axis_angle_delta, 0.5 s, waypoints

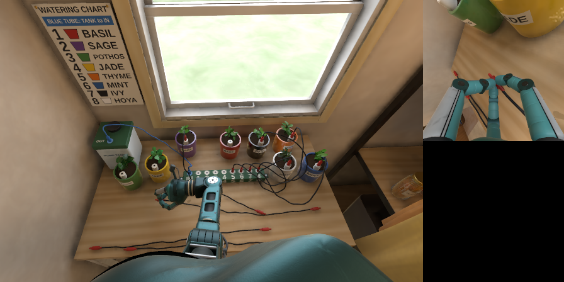R 477 -108 66, 46 54 -71, -46 -53 -71, 2, tips 0 -5 145, 10 6 150, -10 6 150. Base. Head -40 52. Camera 88 -49 874, 47 -40 -78, -65 -76 0

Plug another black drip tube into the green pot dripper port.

position: -3.5 10.4 5.5; rotation: -0.08 -0.34 0.94 22.9; gripper: 2.5; thumb: 0.0 0.0 -0.1; index: -3.6 -2.0 -3.4; middle: 3.5 -2.0 -3.3
base: 0.0 0.0 0.0
head: 0.1 0.0
